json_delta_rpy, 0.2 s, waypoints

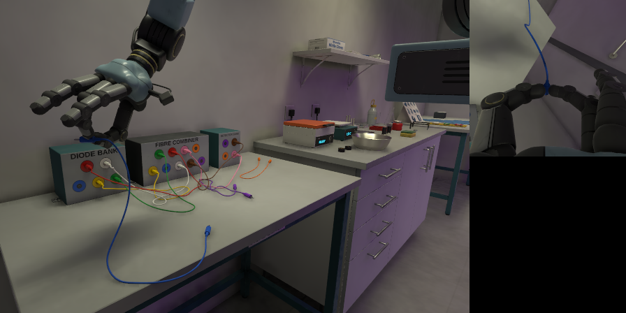R 614 477 233, -6 67 -74, -46 64 62, 4, tips 0 -16 158, 30 95 177, 0 11 161, -30 95 176. Camera 68 702 330, 62 -74 -24, -76 -65 2

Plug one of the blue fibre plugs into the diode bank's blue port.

{"arm": {"position": {"x": 38.2, "y": -14.9, "z": -36.6}, "rotation": {"roll": 4.9, "pitch": 1.4, "yaw": -12.4}, "grip": 0.00, "thumb": {"thumb_x": 0.0, "thumb_y": 20.9, "thumb_z": -16.0}, "index": {"index_x": 0.0, "index_y": -0.1, "index_z": 0.1}, "middle": {"middle_x": 0.0, "middle_y": -32.0, "middle_z": -26.0}, "ring": {"ring_x": 0.0, "ring_y": -0.1, "ring_z": 0.1}}}
